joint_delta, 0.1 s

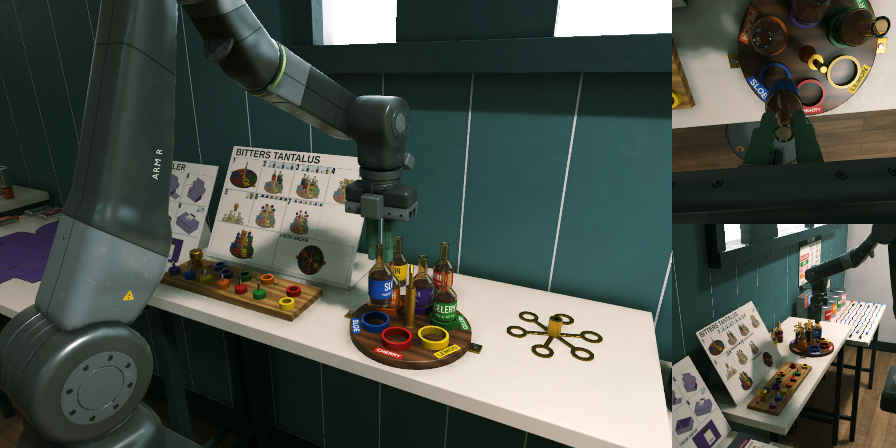R joints 9 30 86 0 64 -9, 517 -142 169, 0 0 -100, 0 -100 0, 17. Torso joints 476. Base. Camera -147 -441 494, 81 47 -35, 49 -87 -2

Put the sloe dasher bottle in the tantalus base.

R484518508503473515483 B500500500
